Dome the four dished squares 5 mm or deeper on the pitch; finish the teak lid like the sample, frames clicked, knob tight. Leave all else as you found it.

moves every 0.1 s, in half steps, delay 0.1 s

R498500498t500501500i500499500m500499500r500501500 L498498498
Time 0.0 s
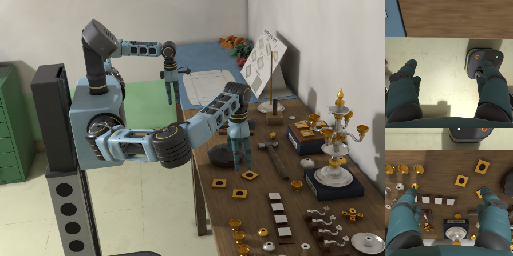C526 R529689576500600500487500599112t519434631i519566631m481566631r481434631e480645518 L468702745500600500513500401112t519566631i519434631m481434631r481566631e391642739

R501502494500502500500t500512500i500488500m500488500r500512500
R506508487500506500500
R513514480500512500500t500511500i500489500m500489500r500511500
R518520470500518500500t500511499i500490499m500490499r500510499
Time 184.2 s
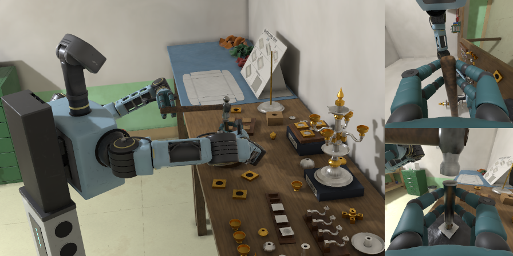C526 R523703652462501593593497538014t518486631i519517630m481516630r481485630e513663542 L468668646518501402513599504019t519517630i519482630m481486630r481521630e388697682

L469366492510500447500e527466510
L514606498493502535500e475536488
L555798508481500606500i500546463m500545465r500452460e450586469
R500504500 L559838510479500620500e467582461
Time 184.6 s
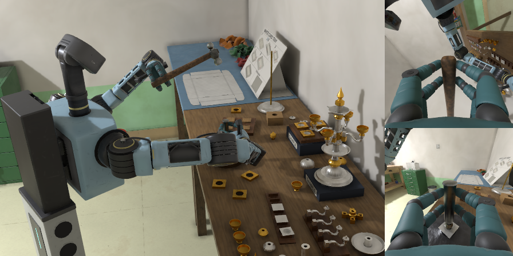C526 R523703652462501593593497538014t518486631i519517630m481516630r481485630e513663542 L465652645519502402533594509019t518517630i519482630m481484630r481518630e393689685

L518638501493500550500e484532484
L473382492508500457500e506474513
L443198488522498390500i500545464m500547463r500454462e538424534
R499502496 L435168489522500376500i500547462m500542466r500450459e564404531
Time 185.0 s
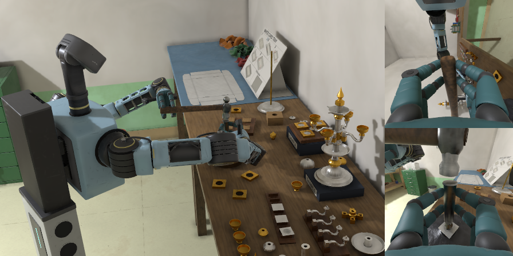C526 R523703652462501593593498538014t518486631i519517630m481516630r481485630e513663542 L468668646518502402513599504019t519517630i519482630m481486630r481521631e388697682

L469366492510500447500e527466510
L514606500493500535500e475536488
L555798508481500606500i500546463m500545464e450586469
L559838510479500620500e467582461
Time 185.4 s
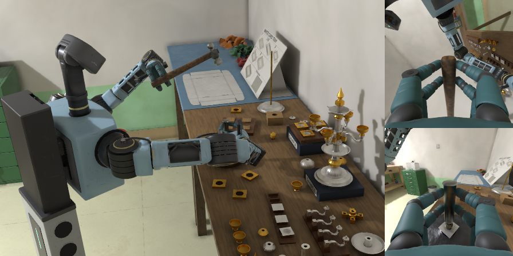C526 R523703652462501593593497538014t518486631i519517630m481516631r481485630e513663542 L465652645519503402533594509019t518517630i519482630m481484630r481518630e393689685

L518638501491500549500e486532484
L473384490508500457500e506474513
L443198488522500390500t501469484i500545464m500547463r500454462e538424532
L435168489522500376500t500471485i500547463m499542467r500450460e564402531
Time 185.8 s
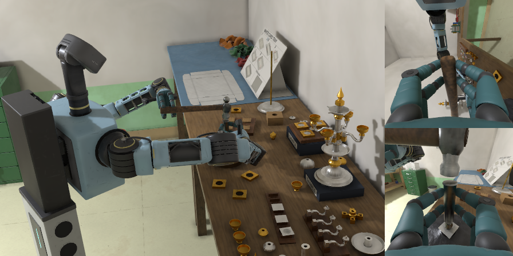C526 R523703652462501593593498538014t518486631i519517630m481516630r481485630e513663542 L468668646518502402513599504019t519517630i519482630m481486630r481521631e388697682

L467366491510500447500e527464510
L514606498493500535500e475538488
L555798508481500606500t500470483m500545464r500451459e450586469
L561838511479500622500t501470484r500452460e469582461
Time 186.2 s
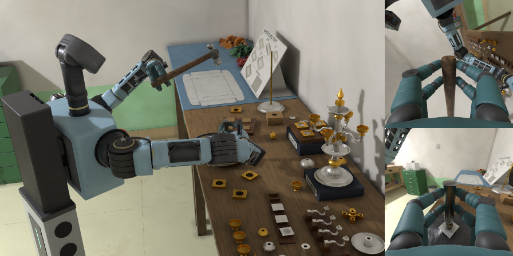C526 R523703652462501593593497538014t518486631i519517630m481516631r481485630e513663542 L465652645519503402533594509019t518517630i519482630m481484630r481519630e393689685

L520638501491500549500e484532484
L473384492508500457500t500471484m499543465e506476513
L441198488522498390500t501469483m499547463r500454461e536424533
L435168489522500376500t500472484i499547462m499542466r500450459e562404531
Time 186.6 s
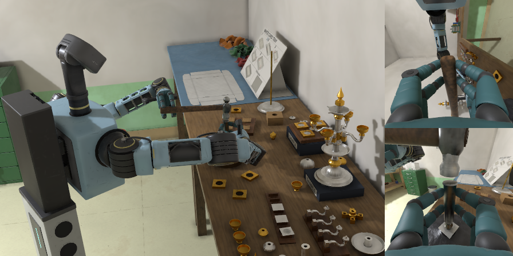C526 R523703652462501593593497538014t518486631i519517630m481516630r481485630e513663542 L468668646518502402513599504019t519517630i519482630m481487630r481521631e389697682

L467366491510500447500e527464510
L514606500493500535500e475536488
L555800508481500606500e450586469
L561838509479500622500e469582461
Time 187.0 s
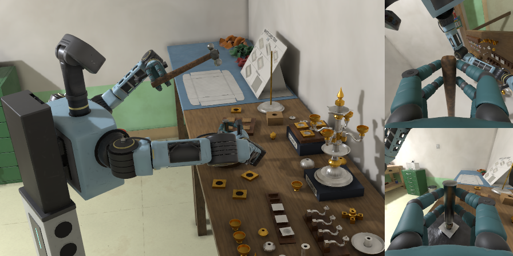C526 R523703652462501593593497538014t518486631i519517630m481516631r481485630e513663542 L465652645519503402533594509019t519517629i519482630m481485630r481519630e393689685

L520638501491500549500e486532484
L477414491506500469500e501482510
L473384492510500459500t500469484i500545464m500547463r500454461e500474516
L490478497503500492500t500472486i500547463m500543467e499494504
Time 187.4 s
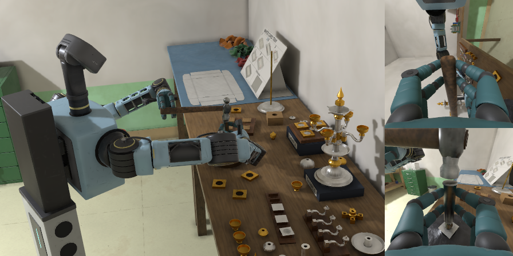C526 R523703652462501593593498538014t518486631i519517630m481516630r481485630e513663542 L469671646518502402509600504019t519517629i519482630m481486630r481520630e388697682

L506554501498500516500t500470484m500544465r500451459e497514492
L508548501498500516500t500471485r500451460e499512492
L502518498499500504500e503504496
L499502496501500496500e502502498
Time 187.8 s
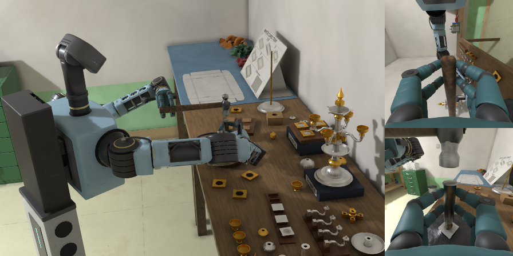C526 R523703652462501593593497538014t518486631i519517630m481516630r481485630e513663542 L469674646518502402504600503019t519517629i519482630m481485630r481519630e388697682

Le504500501
hold
R500504498
hold
R498502498
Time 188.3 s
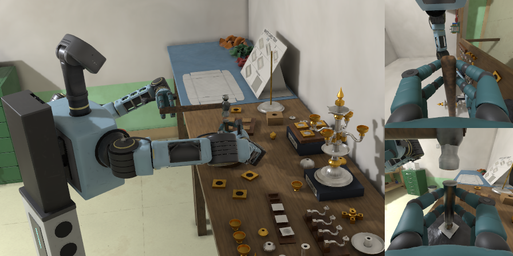C526 R523703652462501593593497538014t518486631i519517630m481516630r481485630e513663542 L469675645518502402504600503019t519517629i519482630m481485630r481519630e388697682

L492462499503500482500
L482396499506500458500
L466310497509500424500e532456517
L450232495515500393500e559422523
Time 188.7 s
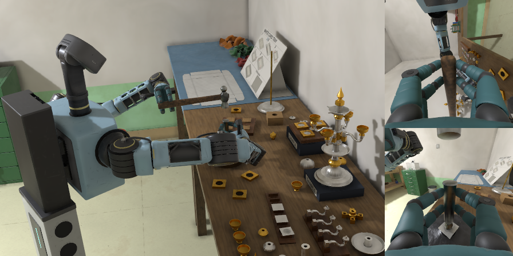C526 R523703652462501593593497538014t518486631i519517630m481516630r481485630e513663542 L467665646518502402516599505019t519517629i519482630m481485630r481520630e388696683

L462310495511500423500
L499512496498502500500
L542728502485500581500e457570476
R500504500 L567856510478500628500e459590462
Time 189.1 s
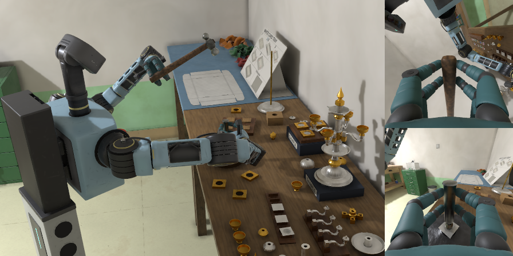C526 R523703652462501593593497538014t518486631i519517630m481516631r481486630e513663542 L464645645518501402542590509019t519518630i519482630m481484630r481519630e394687686

L542754504485500591500
L493508495502500502500
R499502496 L453276489516500417500e521448525
L435154491522498372500e555404536
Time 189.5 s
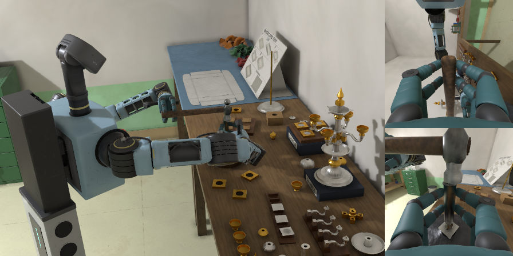C526 R523703652462501593593497538014t518486631i519517630m481516630r481485630e513663542 L469675646518501402506600502019t519517630i519482630m481486630r481521631e389698681

R499500496 L449252493515500405500m500541468r500449459e547428523
L490488497499500492500
R500500498 L536716501485502577500t499470484m500544466r500450458e459566478
R500502500 L566852507478500626500e459588462
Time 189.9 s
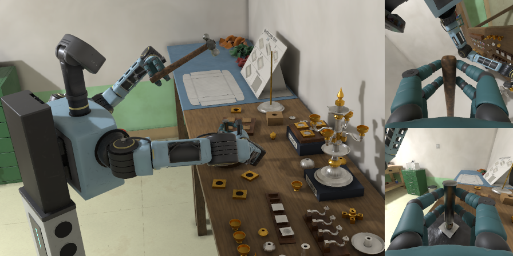C526 R523703652462501593593497538014t518486631i519517630m481516631r481486630e513663542 L464645645519501402542590509019t519517630i519482630m481484630r481519630e394687686

L542752504485502591500m500544465r500451459
L495508495502500502500
R499502496 L455276492516498417500e520448527
L435152491522498372500e555406536
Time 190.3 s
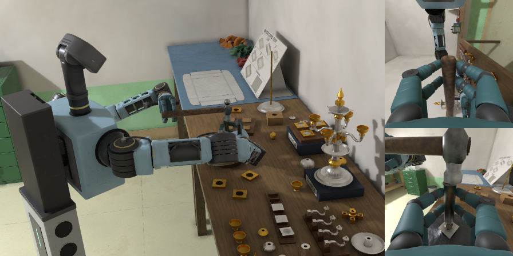C526 R523703652462501593593498538014t518486631i519517630m481516631r481485630e513663542 L469675646518500402506600501019t518517630i519481630m481486630r481520631e389698681

L447252490516500403500m500542467
L491488495501502492500
L538716501485500577500m500544465r500451459e459566478
L565850509478500626500e459588462
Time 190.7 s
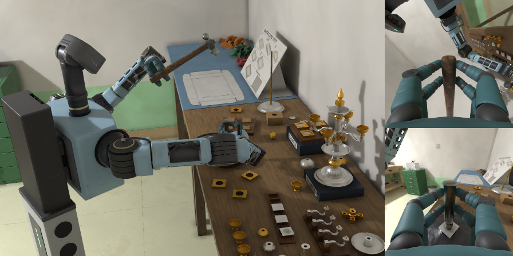C526 R523703652462501593593497538014t518486631i519517630m481516631r481485630e513663542 L464645645518501402542590509019t518517630i519482630m481484630r481518630e394687686

L542752504
L493508495502500502500
L455276490516498417500t501470484m500546464e521448525
L435152491522498372500e557404536
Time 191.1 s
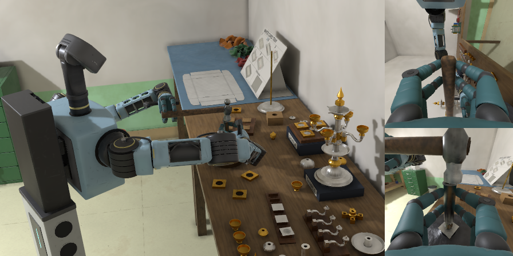C526 R523703652462501593593498538014t518486631i519517630m481516631r481485630e513663542 L469675646518500402505600501019t518516630i519481631m481485630r481520631e388698681

L447252492516500403500i500547462m500542467r500450459
L490488497499502490500
L538716503485502575500m500545464r500451458e459564478
L567850510478500626500e459588462
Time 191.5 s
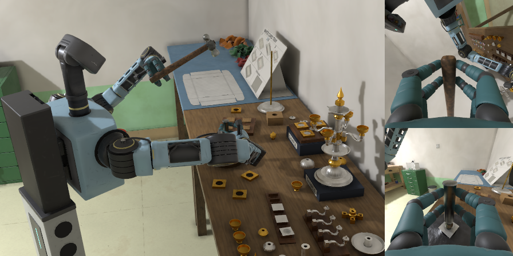C526 R523703652462501593593497538014t518486631i519517630m481516631r481485630e513663542 L464645645518501402542590508019t519517630i519482630m481484630r481519630e394688686

L542752504485500591500r500451459
L493508495502500502500
L453276489516498417500e521448525
L435152489522498372500e557402536
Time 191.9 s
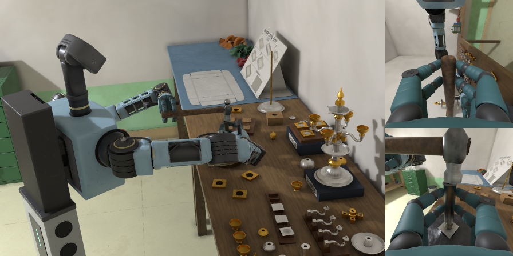C526 R523703652462501593593498538014t518486631i519517630m481516631r481485630e513663542 L469675646518500402506600501019t519516630i519481630m481486630r481520631e388698681

L447252490515500405500t499472485m500542467e549426523
L491488495501502492500e502500500
L538716503487502577500t499471484m500544465r500451458e459564478
R500504500 L567852510478500626500e461588462
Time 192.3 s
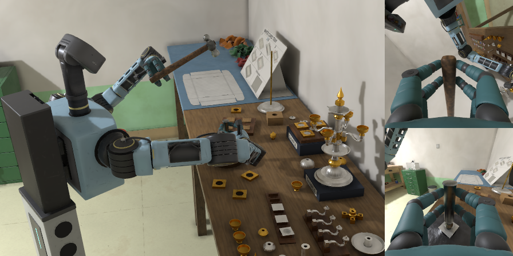C526 R523703652462501593593497538014t518486631i519517630m481516631r481486630e513663542 L464645645518501402542591509019t519517630i519482630m481484630r481519631e394687686

L542752504485500591500e478558471
L493508495502500502500e494504499
L453274491516498417500e521448525
R498502498 L435152491522498372500m500546464r500452460e558406534
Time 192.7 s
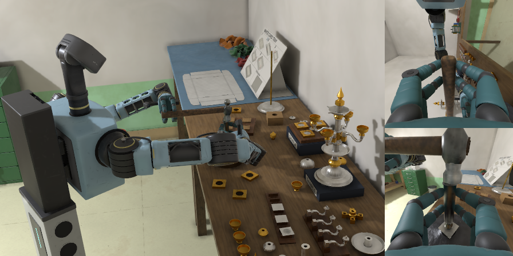C526 R523703652462501593593497538014t518486631i519517630m481516631r481485630e513663542 L469675646518500402505600501019t518517629i519481630m481486630r481520630e388698681

R498500498 L449252491516500403500t500472485m500542466
L491488495499500492500
L538716503485500577500t500471485i500546463m500544465r500451459e459566478
R500502500 L565852509478500626500e459588462
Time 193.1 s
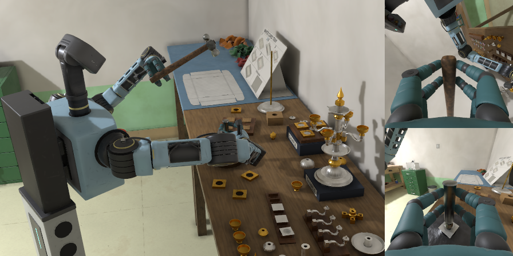C526 R523703652462501593593497538014t518486631i519517630m481516631r481485630e513663542 L464645645518501402542591509019t519517629i519482630m481484630r481519630e394687686

L542752504485502591500
L493508495502502502500
L455276490516498417500t500470484m500546464e520448527
L435154491522498372500e555404536
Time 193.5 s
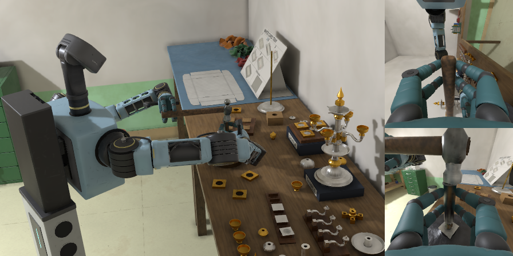C526 R523703652462501593593498538014t518486631i519517630m481516631r481485630e513663542 L469675646517500402505600501019t519517629i519481630m481486630r481520631e389698681

L447252490m500542467
L491486495499500492500
L538716501485500577500m500544465e459566478
L567852510478500626500e461588462
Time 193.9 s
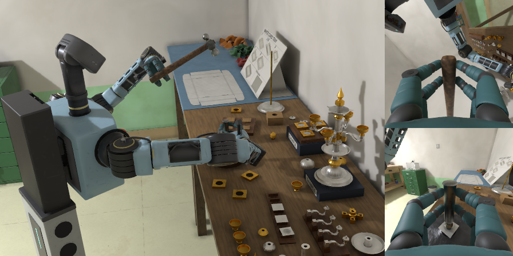C526 R523703652462501593593497538014t518486631i519517630m481516631r481485630e513663543 L464645645518501402542591508019t518517630i519482630m481484630r481518630e394687686

L542752504485502591500
L493506495502502502500
L469374492510500455500m500546463
L480426495508500475500e500482512
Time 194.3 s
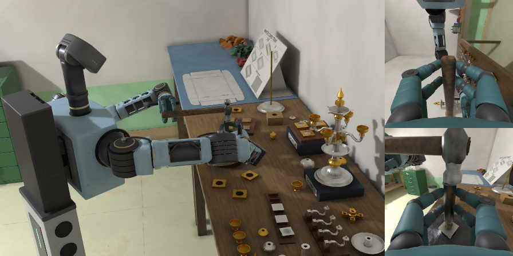C526 R523703652462501593593498538014t518486631i519517630m481516631r481485630e513663542 L469675646517500402505600501019t518516629i519481630m481485630r481520631e389698681

L500526498501500506500t500472485i500547462m500544465
L510556501497500518500
L506530501
R499502496
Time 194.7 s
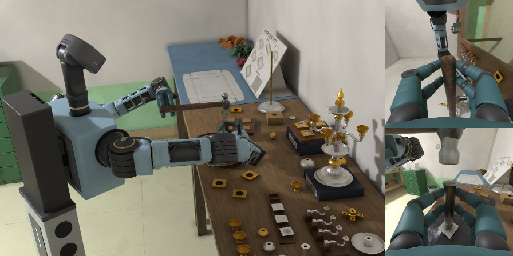C526 R523703652462501593593497538014t518486631i519517630m481516631r481485630e513663542 L469674646517501402505600502019t519517629i519481630m481485630r481519630e388697682

L498500498
hold
hold
hold
L486428496506500471500
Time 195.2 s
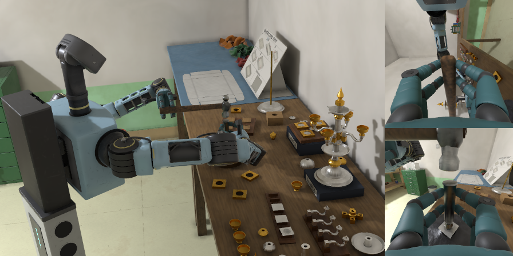C526 R523703652462501593593497538014t518486631i519517630m481516631r481485630e513663542 L469675646518501402504600502019t519517629i519481630m481485630r481519630e388697682

L473352494510498441500e516466516
L455258490515498405500e541436524
L449242489517500395500e560422521
R498500498 L479404493506500456500e523476505
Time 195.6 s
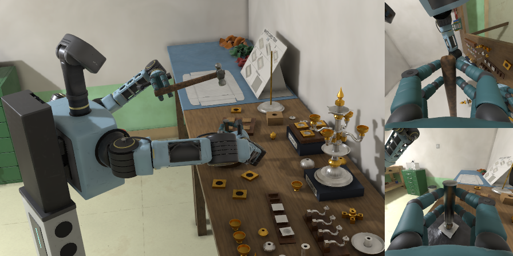C526 R523703652462501593593497538014t518486631i519517630m481516631r481485630e513663542 L465649645519502402536593508019t519517629i519482630m481485630r481519630e390692685

L522624501492500541500e474540486
R500502500 L559806510480500610500e452586469
R500504500 L561840511479500622500e471580462
L518638501493500550500e486532484
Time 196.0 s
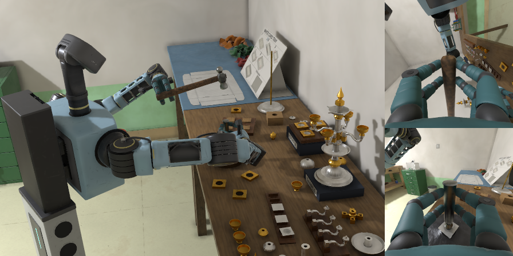C526 R523703652462501593593497538014t518486631i519517630m481516631r481485630e513663542 L469668646518501402515599504019t519517629i519482630m481484630r481519630e390693684

L471384490508500457500e506476513
R499502496 L441200488522498390500t501470484i500545464m500547463r500453460e536426533
R498500498 L433170486522500376500t500471485i500547462m500542466r500449458e562406531
L469366492510500447500e527464510
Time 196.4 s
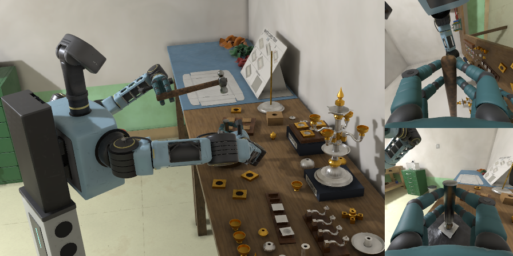C526 R523703652462501593593497538014t518486631i519517630m481516631r481485630e513663542 L466652645519502402533594508019t519517630i519482630m481486630r481521631e390693684

L514606500493500535500e477534489
L557800510481500606500t500470484i500546464m500544465e452584469
R500502500 L561838511479500620500e471580462
R498504498 L520638501493500550500e486532484
